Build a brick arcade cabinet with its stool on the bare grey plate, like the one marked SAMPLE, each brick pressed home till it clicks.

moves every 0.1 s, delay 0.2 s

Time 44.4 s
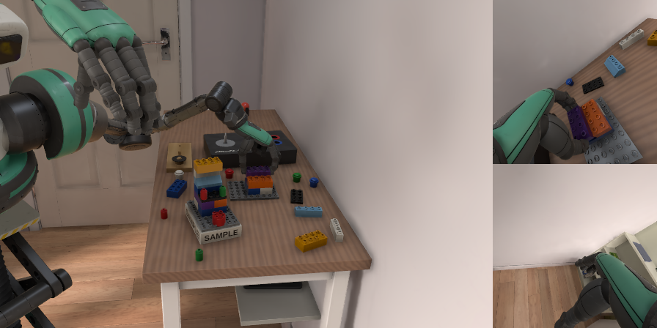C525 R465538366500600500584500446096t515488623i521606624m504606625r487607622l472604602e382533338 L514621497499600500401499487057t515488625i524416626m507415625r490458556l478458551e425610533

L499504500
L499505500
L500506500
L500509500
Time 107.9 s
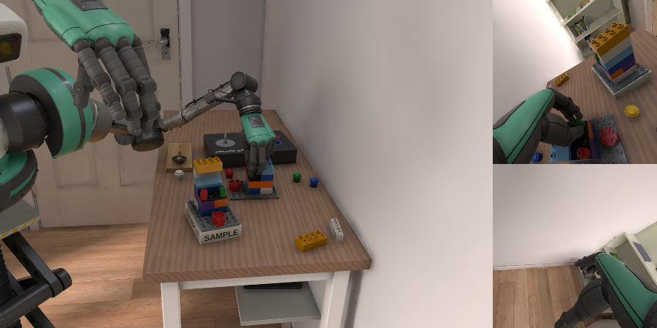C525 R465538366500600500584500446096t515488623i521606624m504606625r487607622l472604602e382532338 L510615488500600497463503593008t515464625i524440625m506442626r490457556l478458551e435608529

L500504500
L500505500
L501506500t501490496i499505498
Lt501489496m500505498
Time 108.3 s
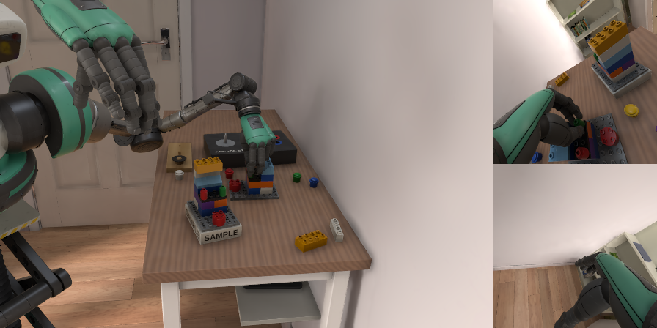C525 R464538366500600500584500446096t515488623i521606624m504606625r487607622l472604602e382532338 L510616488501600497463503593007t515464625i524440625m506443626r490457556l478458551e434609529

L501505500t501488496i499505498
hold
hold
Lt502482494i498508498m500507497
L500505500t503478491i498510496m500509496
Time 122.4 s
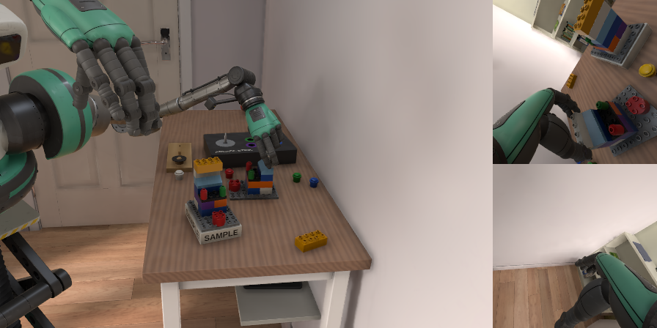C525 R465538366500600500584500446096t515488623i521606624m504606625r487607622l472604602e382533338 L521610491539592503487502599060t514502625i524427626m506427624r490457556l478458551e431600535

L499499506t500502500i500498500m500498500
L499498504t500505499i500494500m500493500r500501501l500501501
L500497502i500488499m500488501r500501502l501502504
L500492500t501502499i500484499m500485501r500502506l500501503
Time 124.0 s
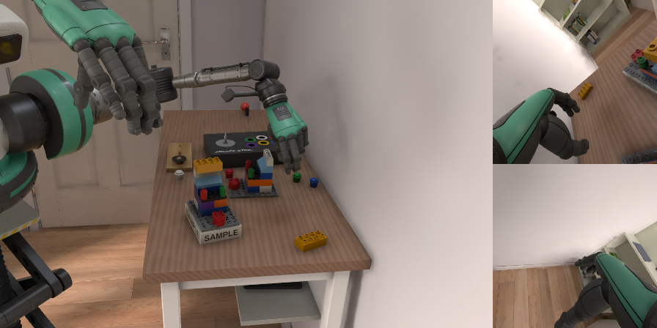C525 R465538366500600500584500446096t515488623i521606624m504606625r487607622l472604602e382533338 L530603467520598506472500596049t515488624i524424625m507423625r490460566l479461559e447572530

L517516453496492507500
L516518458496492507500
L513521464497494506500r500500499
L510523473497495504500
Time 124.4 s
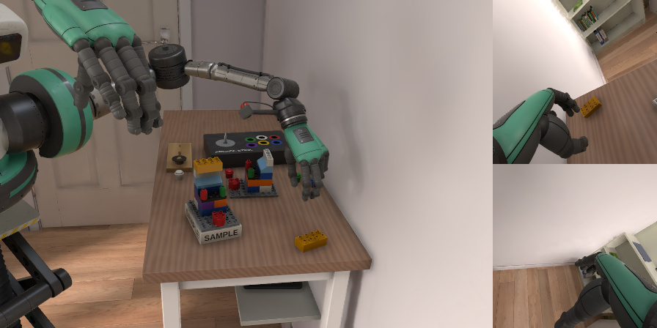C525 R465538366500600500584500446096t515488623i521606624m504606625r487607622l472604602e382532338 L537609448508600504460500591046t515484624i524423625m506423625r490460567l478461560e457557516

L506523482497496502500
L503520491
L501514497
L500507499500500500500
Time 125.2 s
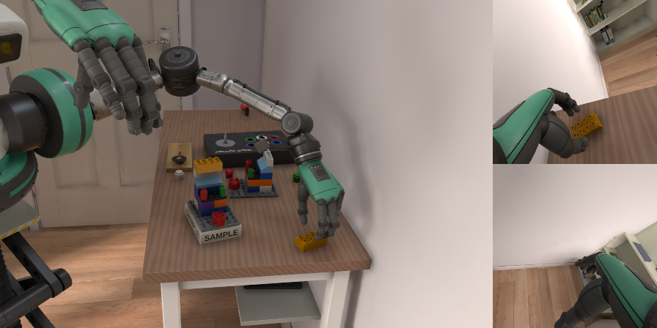C525 R465538366500600500584500446096t515488623i521606624m504606625r487607622l472604602e382532338 L542623434500600500452500588046t515484624i524423625m506423625r490460566l478461560e465558503

L500508500
L500513500
L499515500500499499500t500497500i500503500m500502500
L499512500t500495500i500505500m500505500
L500508500i500505500
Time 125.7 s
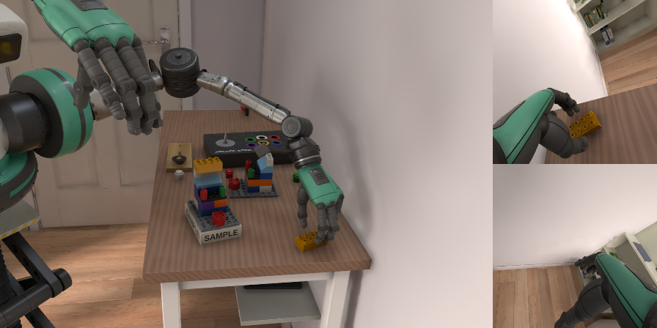C525 R465538366500600500584500446096t515488623i521606624m504606625r487607622l472604602e382533338 L542626434500600500452500588046t515484624i524423625m506423625r490460566l478461560e465559503

Lt500496500i500505500m500505500
Lt500496500i500505500m500505500
Li500505500m500505500
Lt500496500i500505500m500505500
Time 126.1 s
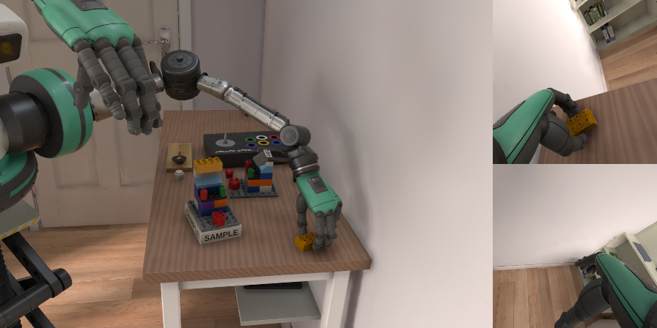C525 R465538366500600500584500446096t515488623i521606624m504606625r487607622l472604602e382533338 L542630434501600500451500587035t515479624i524429625m506428625r490460566l478461560e466560503

Lt500501500i500506500m500505500
Lt500495499i500503499m500502499l500500499
Lt501483496i499506498m499505498r500500498l501500498
Lt502472492i498509497m499509496r500500497l501500497
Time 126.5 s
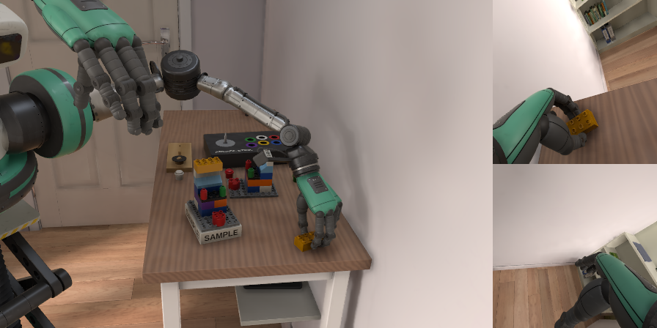C525 R465538366500600500584500446096t515488623i521606624m504606625r487607622l472604602e382533338 L542630434501600500451500587029t515478625i524434626m507433626r490460566l478461560e466560503

Lt503473491i498512496m499511495r500500497
Lt503473492i498514496m500513495r500500497l501500497
L499498501r500500497
L499492502r500500497l500500498
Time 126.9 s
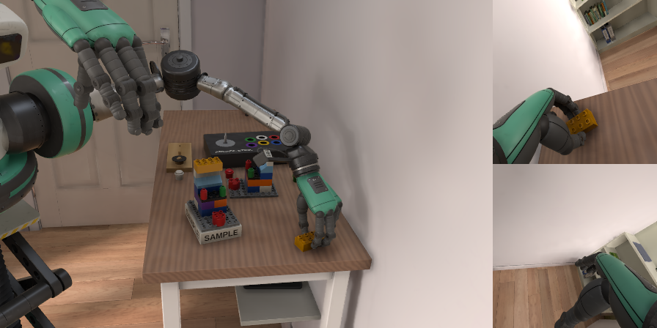C525 R465538366500600500584500446096t515488623i521606624m504606625r487607622l472604602e382533338 L542630434501600500451500587026t515475624i523434625m506434625r490460563l479461557e466560503

L498485503500499500500r500500497l500500498
L496477510500495501500
L493471519500490501500r500499498l500499498
L490471527500486500500
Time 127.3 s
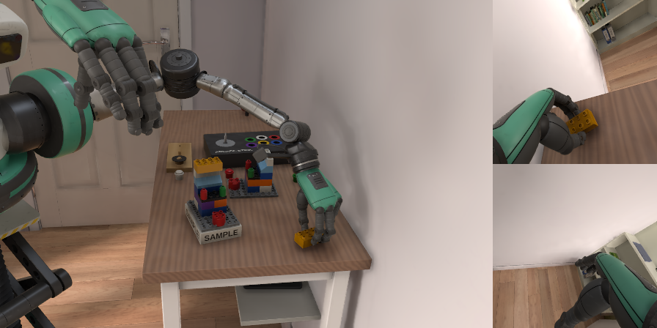C525 R465538366500600500584500446096t515488623i521606624m504606625r487607622l472604602e382533338 L541627435501600500451501587026t515475624i523434626m507434625r490460560l479461554e465559504

L487474532500483500500
L486479534500481500500r500499499l500499499
L487482535500480501500
L487483535501481501500
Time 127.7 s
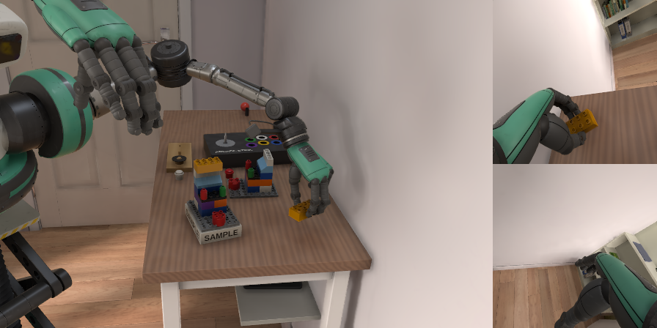C525 R465538366500600500584500446096t515488623i521606624m504606625r487607622l472604602e382533338 L537616446501600500435501576026t515475624i523434626m507434625r490459558l479460552e457555515

L486483535501481501500t502474491r499499499l500499499
L486484535501481501500
L486484533500481501500
L487484533501481501500
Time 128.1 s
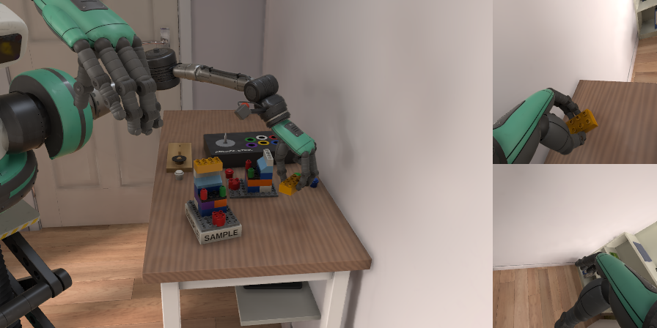C525 R465538366500600500584500446096t515488623i521606624m504606625r487607622l472604602e382533338 L532608460501600499416501554026t515475624i523434626m507434625r490458557l478459551e447565529

L487484535501480501500
L486484536501480501500
L485485536501481501500
L486487535501481501500
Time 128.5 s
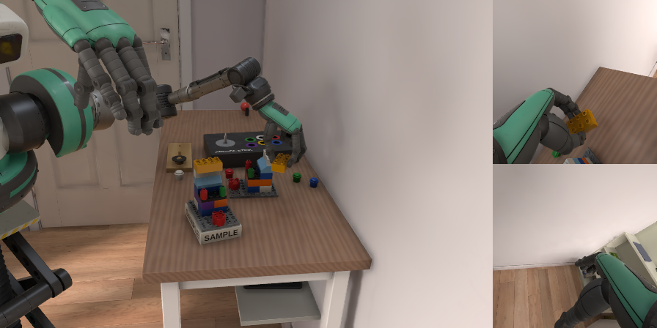C525 R465538366500600500584500446096t515488623i521606624m504606625r487607622l472604602e382533338 L527601474501600499404501528026t515475624i523434626m507434625r490458556l478458551e444589531

L487492534501482501500
L490500528501485501500
L492508521502489502500
L495512513502493501500
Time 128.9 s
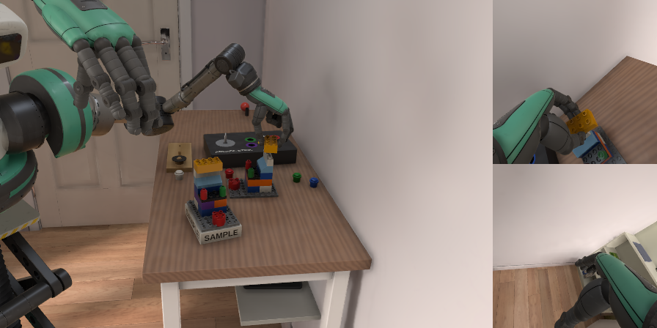C525 R465538366500600500584500446096t515488623i521606624m504606625r487607622l472604602e382532338 L521595488501600498400501501026t515475624i523434626m507434625r490458556l478458551e441597530

L498512506501497501500
L499508502
hold
hold
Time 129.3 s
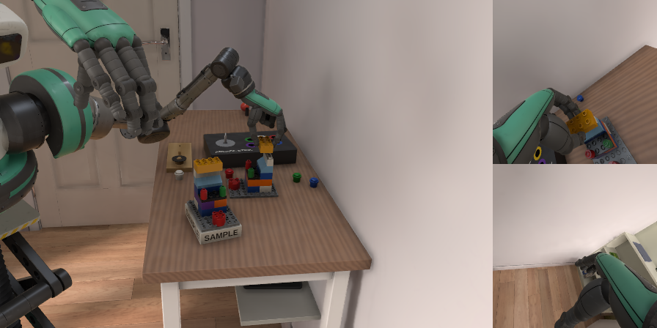C525 R465538366500600500584500446096t515488623i521606624m504606625r487607622l472604602e382533338 L519599494500600500401500489026t515475624i523434626m507434625r490458556l478458551e438602530

hold
L501503504500498499500
L503506507500497498500
L502506506
L500504502
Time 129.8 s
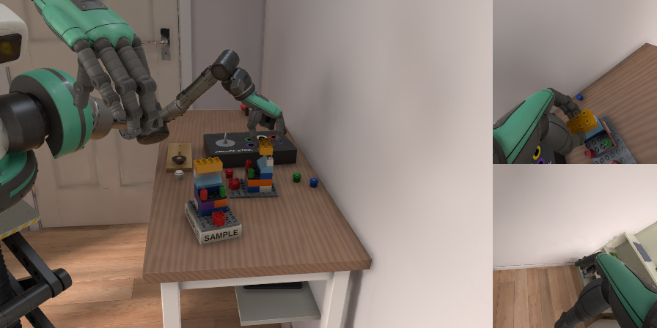C525 R465538366500600500584500446096t515488623i521606624m504606625r487607622l472604602e382532338 L519601495500600500401500488026t515475624i523434626m507434625r490458556l478458551e438603530

L500503500
L500503500
L500505500
L500507500
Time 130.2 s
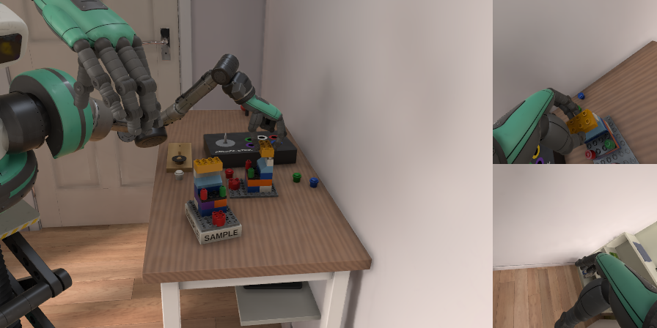C525 R465538366500600500584500446096t515488623i521606624m504606625r487607622l472604602e382533338 L519603497502600500401502487026t515475624i523434626m507434625r490458556l478458551e437605530

L500509500
L500511500
L500510500
L500509500
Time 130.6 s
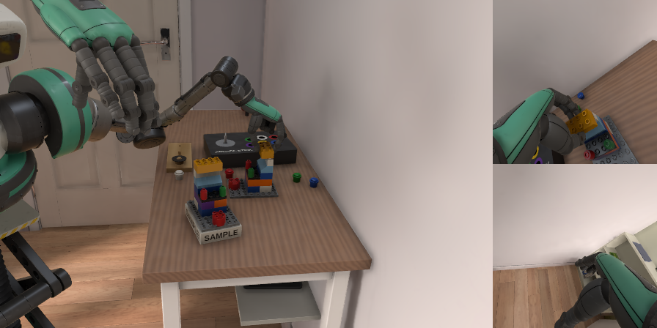C525 R464538366500600500584500446096t515488623i521606624m504606625r487607622l472604602e382532338 L519604497503600500401503486026t515475624i523434626m507434625r490458556l478458551e436607530

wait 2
L500506500t501486497i499507498m499507498
L500503500t500500501i500501500m500501500
L500501500t500501500i500499500m500499500
L499500500t500501500i500498500m500498500
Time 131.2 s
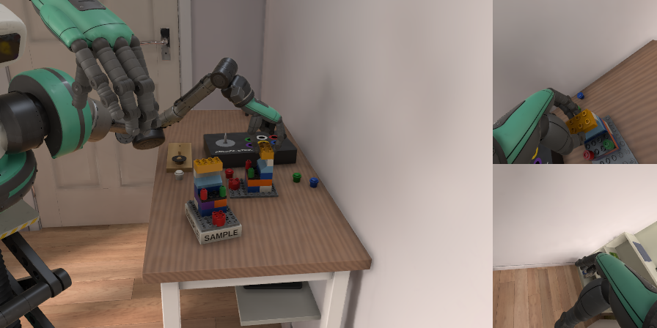C525 R464538366500600500584500446096t515488623i521606624m504606625r487607622l472604602e382533338 L519604497503600500401503486026t515475624i523434625m506434625r490458556l478458551e436607530

L499499500t500501499i500498500m500498500
L499498500t500502500i500497500m500498500
L498493500t500505500i500493500m500494500r500500503l500501503
L495488501t500502500i500496500m500497500l500502504
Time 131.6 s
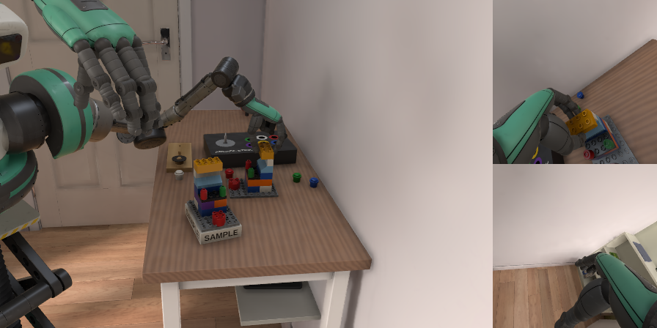C525 R465538366500600500584500446096t515488623i521606624m504606625r487607622l472604602e382533338 L519604497502600500401502487031t515477624i523432626m506431625r490458556l478458551e436606530

L489482504t500506500i500493500m500493500r500501503l500501502
L482478508t500510500i500490500m500489500r501503504l501502503
L472476512t500510500i500490500m500489500r500502504l501501503e495501503
L464476514t501500500i500500499m500499500r500501503l501501503e488499508
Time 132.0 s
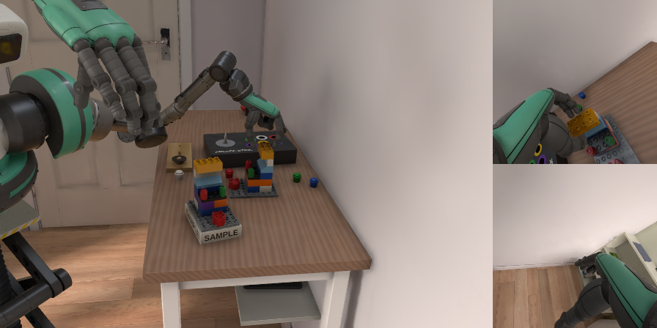C525 R465538366500600500584500446096t515488623i521606624m504606625r487607622l472604602e382532338 L517600497502600500401502487041t515481624i524425626m506426625r490458559l478460554e437605530

L460476516t501502500i500498500m500498500r500500502e484496512
L459477516t500507500i500492500m500493500r500500502l500500502e483493513
L464480514t500514500i500486500m500486500r500500502e483492513
L470483512t500517500i500484500m500484500e482489513
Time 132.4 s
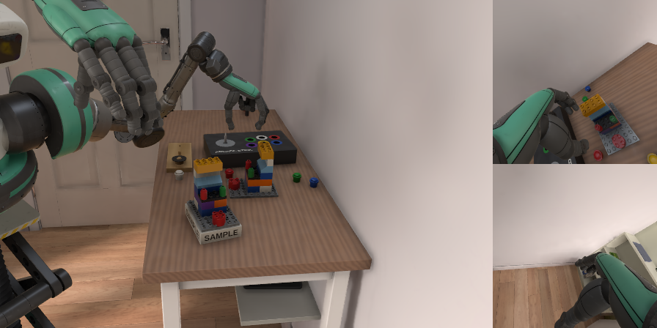C525 R465538366500600500584500446096t515488623i521606624m504606625r487607622l472604602e382532338 L503589503503600500401503486054t515488624i524419625m506418625r490460564l479461557e432605532

L479488508t500516499i500485499m500484500r500499501l501500501e485489511
L487492505t500510498e491492507
Li500496499e495496504
L499499500
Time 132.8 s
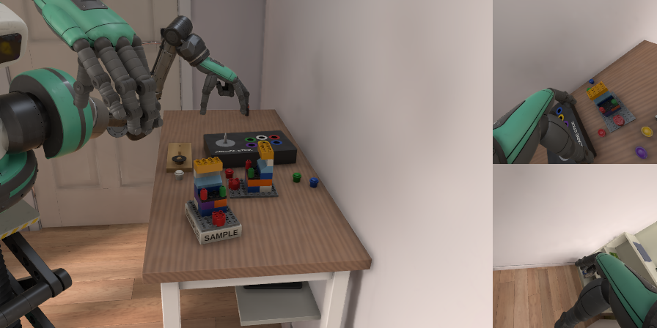C525 R465538366500600500584500446096t515488623i521606624m504606625r487607622l472604602e382532338 L490583508502600500401502486094t515508624i524398625m506399625r490460566l478461559e425601537

hold
hold
hold
hold
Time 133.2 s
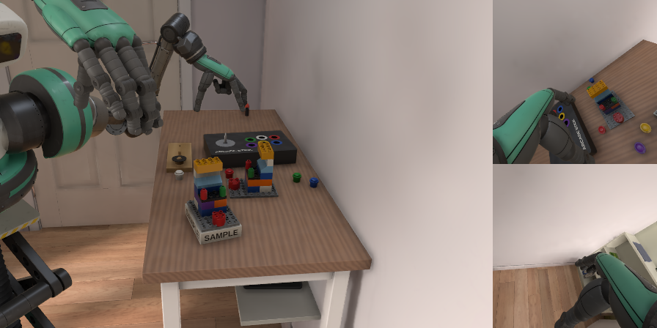C525 R465538366500600500584500446096t515488623i521606624m504606625r487607622l472604602e382532338 L489582509502600500401502486096t515512623i524394624m507394625r490460566l479461560e424600538

hold
hold
hold
hold
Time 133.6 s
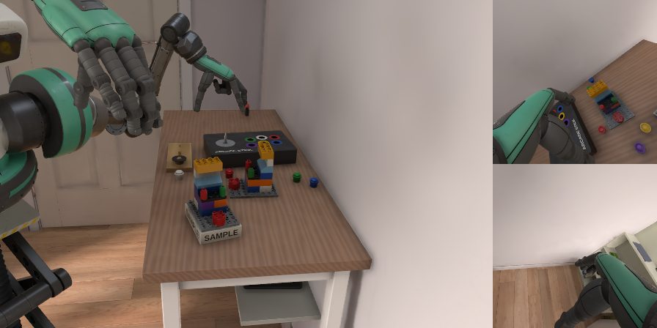C525 R465538366500600500584500446096t515488623i521606624m504606625r487607622l472604602e382532338 L489582509502600500401502486096t515512623i524394624m507394625r490460566l479461560e424600538

hold
hold
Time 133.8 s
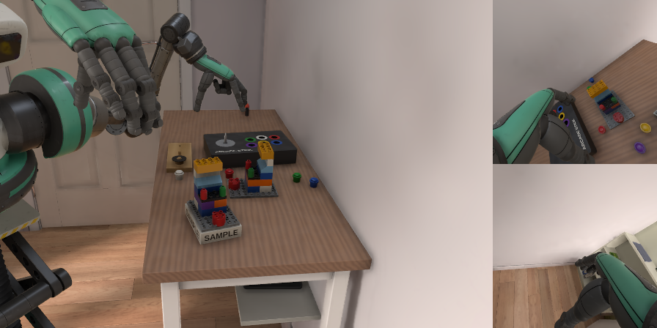C525 R465538366500600500584500446096t515488623i521606624m504606625r487607622l472604602e382532338 L489582509502600500401502486096t515512623i524394624m507394625r490460566l479461560e424600538

hold
hold
hold
hold
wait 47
done
